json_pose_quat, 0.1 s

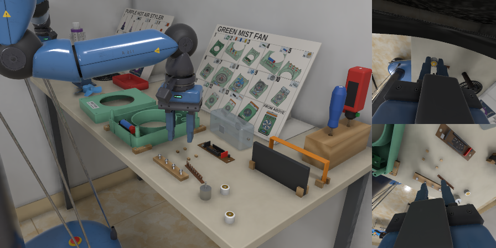R 362 -239 84, 0 0 -100, 82 -57 0, 36. L 107 698 65, 0 1 -100, 97 24 0, 19. Base. Camera 85 -911 451, 36 83 -42, 92 -40 0
{"right": {"position": [0.362, -0.239, 0.084], "rotation": [0.001, -0.885, -0.465, 0.000], "gripper": 0.036}, "left": {"position": [0.107, 0.698, 0.065], "rotation": [0.002, -0.615, -0.789, -0.002], "gripper": 0.019}, "base": [0.000, 0.000, 0.000]}

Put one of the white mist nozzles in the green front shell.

{"right": {"position": [0.362, -0.239, 0.083]}, "left": {"position": [0.149, 0.690, 0.091], "rotation": [0.001, -0.615, -0.788, 0.000], "gripper": 0.010}}
